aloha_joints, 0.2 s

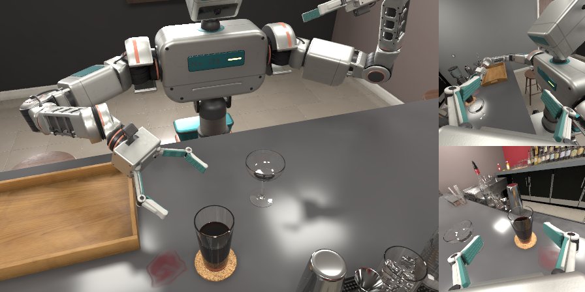R joints 82 58 -67 101 -98 48 -16, 695 -219 166, 63 65 -42, 70 -71 -4, 144. L joints 78 52 -13 106 -71 105 -71, 339 226 415, -9 -95 -30, -89 21 -40, 144. Torso joints 349. Camera 1211 -278 694, -76 20 -61, 26 97 -1
[1.369, 0.916, -0.233, 1.858, -1.237, 1.838, -1.237, 1.00, 1.435, 1.009, -1.172, 1.755, -1.715, 0.846, -0.279, 1.00, 0.349]

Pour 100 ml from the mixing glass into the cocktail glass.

[1.361, 0.918, -0.229, 1.863, -1.235, 1.836, -1.239, 1.00, 1.437, 1.013, -1.252, 1.733, -1.747, 0.771, -0.255, 1.00, 0.351]
